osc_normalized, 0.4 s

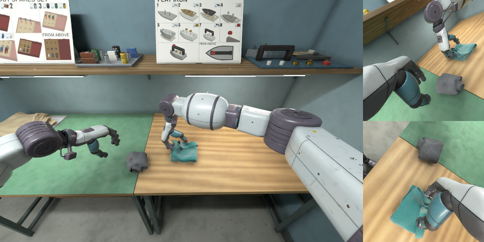R 746 7 840, -1 -62 -79, 4 79 -62, 56, tips 21 20 153, 30 96 154, 6 96 154. L 648 329 927, 19 -9 -98, -88 42 -21, 44, tips 22 -26 153, 30 -90 154, 6 -91 154. Base. Head 0 37. Camera 224 0 1403, 80 0 -60, 0 -100 0

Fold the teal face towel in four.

[0.009, 0.116, 0.014, 0.126, -0.001, 0.001, -0.08, 0.001, -0.022, 0.000, 0.000, 0.025, 0.001, 0.000, 0.025, 0.000, 0.000, 0.000, 0.000, 0.000, 0.000, 0.000, 0.25, 0.000, 0.000, 0.000, 0.000, 0.000, 0.000, 0.000, 0.000, 0.000, 0.000, 0.000, 0.000, 0.000, 0.000]
